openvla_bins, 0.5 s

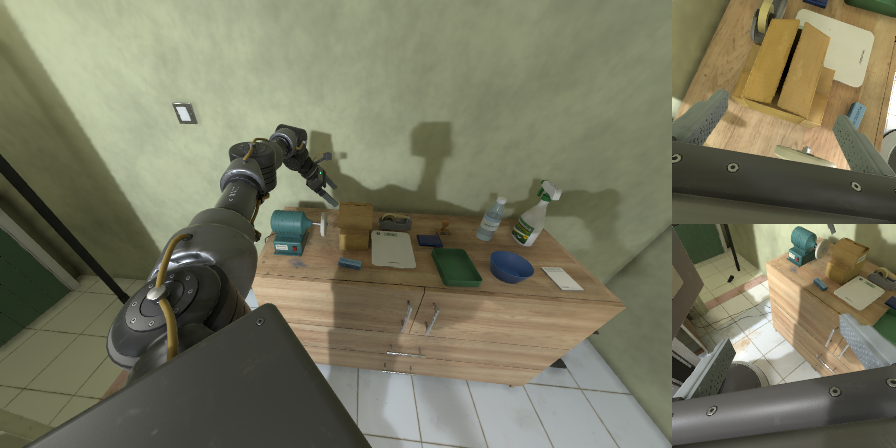R 334 158 181, -62 1 79, 62 -60 50, 110. L -7 -116 888, 64 56 53, 4 66 -75, 110. Camera 1438, 0 -81 -59

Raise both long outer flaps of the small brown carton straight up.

128 128 128 128 128 128 255 117 139 143 132 111 170 255
